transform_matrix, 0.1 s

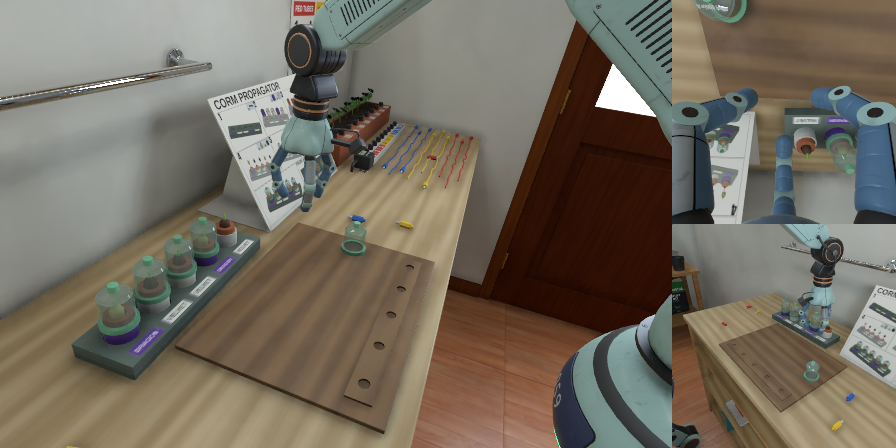R 549 -180 145, 2 0 -100, 46 89 1, 56, tips 0 -35 147, 31 18 147, -31 18 147. Base. Camera 279 454 481, 26 -83 -49, -93 -35 11
matrix: -0.889 0.458 0.018 0.549 0.458 0.889 -0.003 -0.180 -0.017 0.006 -1.000 0.145; gripper: 0.056; thumb: 0.000 -0.035 0.147; index: 0.031 0.018 0.147; middle: -0.031 0.018 0.147
base: 0.000 0.000 0.000

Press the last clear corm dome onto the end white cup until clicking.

matrix: -0.888 0.459 0.016 0.509 0.459 0.889 -0.005 -0.216 -0.016 0.003 -1.000 0.144; gripper: 0.055
